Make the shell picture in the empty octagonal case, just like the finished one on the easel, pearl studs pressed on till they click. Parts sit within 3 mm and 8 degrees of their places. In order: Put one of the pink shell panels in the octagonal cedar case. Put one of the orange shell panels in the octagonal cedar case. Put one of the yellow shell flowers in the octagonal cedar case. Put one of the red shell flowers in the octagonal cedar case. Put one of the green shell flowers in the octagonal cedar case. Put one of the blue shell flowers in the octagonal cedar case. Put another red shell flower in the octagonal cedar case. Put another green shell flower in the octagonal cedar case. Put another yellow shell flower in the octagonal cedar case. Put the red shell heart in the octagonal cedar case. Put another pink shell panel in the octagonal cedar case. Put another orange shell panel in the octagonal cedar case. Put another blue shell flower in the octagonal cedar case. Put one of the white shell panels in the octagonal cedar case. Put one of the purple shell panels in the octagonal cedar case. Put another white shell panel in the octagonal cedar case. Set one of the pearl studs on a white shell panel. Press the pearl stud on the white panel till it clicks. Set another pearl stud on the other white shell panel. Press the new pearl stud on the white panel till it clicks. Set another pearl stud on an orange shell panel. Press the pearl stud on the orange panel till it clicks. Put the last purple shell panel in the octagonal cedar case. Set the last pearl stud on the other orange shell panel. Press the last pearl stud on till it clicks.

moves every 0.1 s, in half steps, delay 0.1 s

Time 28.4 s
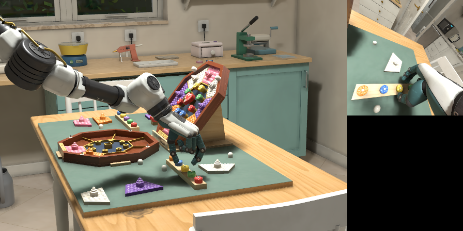C514 R502628623500600500598500481035t515522625i523572626m506572625r490540566l479539560e409555591

hold
hold
hold
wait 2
R496494503
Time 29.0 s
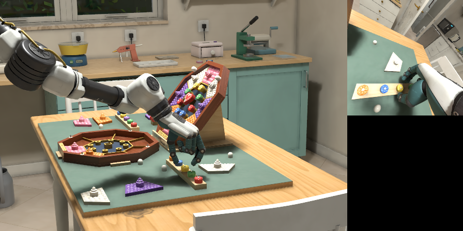C514 R502628623500600500598500481035t515522625i523572626m506572625r490540566l479539560e409555591

hold
hold
hold
R498508500t500506500i500494500m500496500
R498520500
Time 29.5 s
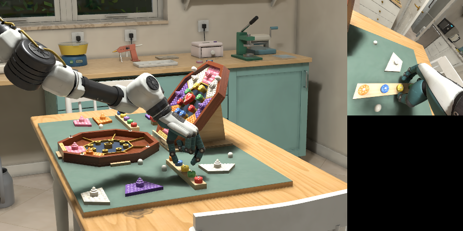C514 R502627624500600500598500481035t515522625i523572626m506572625r490540566l479539560e408555591

R498520502i500494500m500496500
R498512502t500505500i500494500m500495500
R498504500t500505500i500494500
Ri500494500m500495500
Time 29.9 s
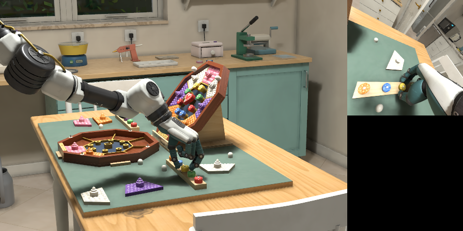C514 R502631623500600500598500481023t515528625i523565626m506567625r490540566l479539560e407558594

Rt500505499i500493499m500495500
Rt500500499i500499499m500495500
Rm500495500
Rt500505499i499496499m500500499
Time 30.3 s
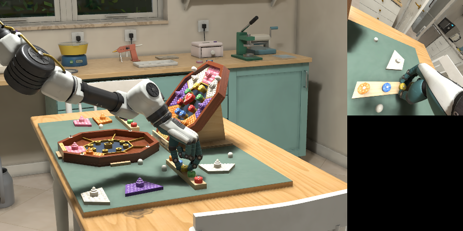C514 R502632623500600500598500481016t515529625i524561626m506561625r490540566l479539560e407558594

Rt501510498i499493499m500499499r500500499l500500498
R498494502t501512497m500498498r500500497l501500497
R498474502
R496450503i499493498m500496499r500500497l501501497
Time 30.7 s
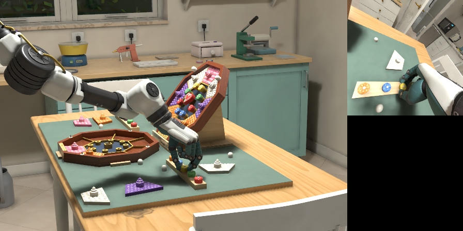C514 R502632623500600500598500481015t515531624i524560626m506561625r490540565l479539558e407558594

R486436516t501510498r500500497
R473440535i499492497m500496498l501500498
R456456559r500500497l500500498
R443474577t501512497m500495498l500500498
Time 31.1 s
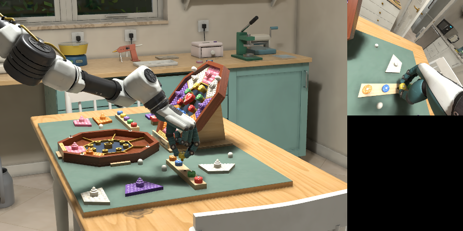C514 R499621626500600500598500481014t515531624i524560626m506561625r490540561l479540555e410550587

R434490586t502514496r500501497l500500498
R436494588i498493498l500501498
R436498586r500501498
R436498588
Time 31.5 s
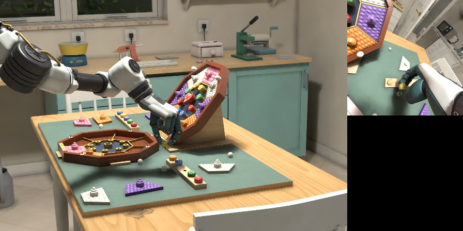C514 R487618643500600500598500481014t515531625i525559626m506561625r490541558l479540553e405558590

R436498586
R434498588i498491497r499501499l500501499
R436498586
R436498588
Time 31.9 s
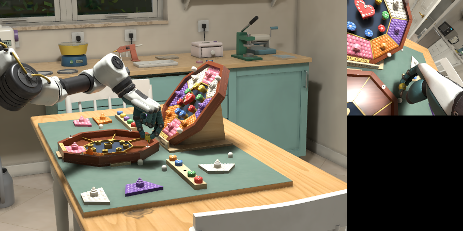C514 R474618660500600500598500481014t515531624i524560626m506561625r490541557l478541552e395572604

R436502586r500502499
R437508582
R449524568
R463536550
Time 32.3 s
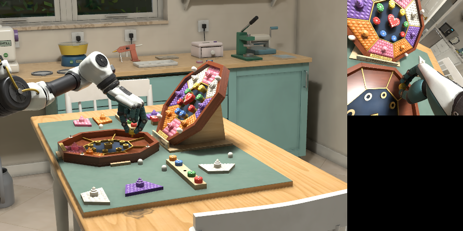C514 R460620680500600500598500481014t515531624i524560626m506561625r490543556l478542551e381582627

R481536524
R491524509
R498510500
hold
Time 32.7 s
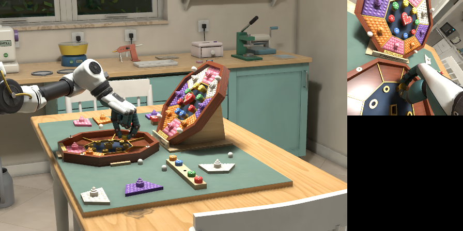C514 R457626685500600500598500481014t515531624i524560626m506561625r490543556l478542551e377583630

hold
hold
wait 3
R500498498
hold
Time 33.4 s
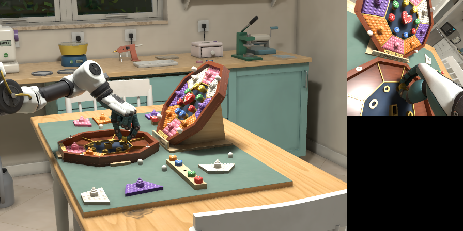C514 R457627684500600500598500481014t515531624i524560626m506561625r490543556l478542551e377583630

hold
Rt503514496m499494497
hold
hold
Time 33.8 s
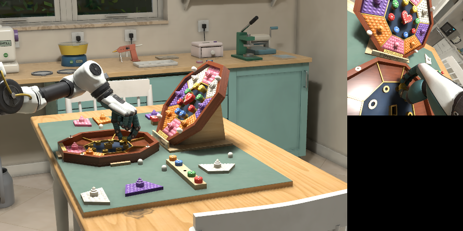C514 R457627684500600500598500481014t515531624i524560626m506561625r490543556l478542551e378583630

R498496502
R498498502m500496498
R498502502
R498506502
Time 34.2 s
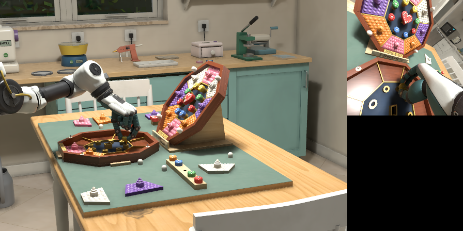C514 R457627684500600500598500481013t516531625i524560626m506560624r490543556l478542551e377583630

R498508502
R498510500
R498510500
R498506500
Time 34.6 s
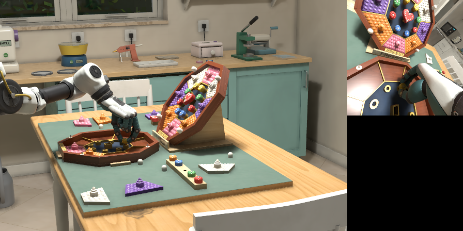C514 R457629684500600500598500481014t516531625i524560626m506560624r490543556l478542551e377583630

hold
hold
Rt501510497i499493498m500497499
Rt500503499i500498499m500499499
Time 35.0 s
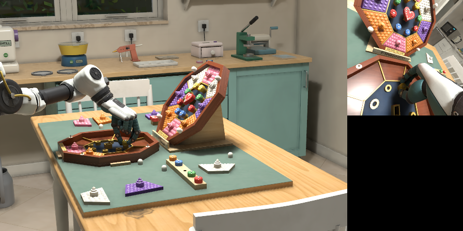C514 R457630684500600500598500481014t516531625i524560626m506560624r490543556l478542551e377583630

Rt500499500i500501500m500501500
R498492500t500497500i500503500m500503500
R498472500t500495500i499505500m500505500
R500452498t500490499i500513499m500512500r500498503l500499504
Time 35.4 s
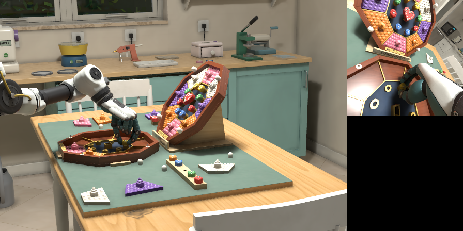C514 R457630684500600500598500481017t515529625i524561626m506562625r490543556l478542551e377583630

R513444480t500493500i500510500m500508501r500496505l500499503
R526450457t500496500i500506500r500499505l501498506
R542466431r500499503l500499503
R552482416t500501500r500500502l500500503
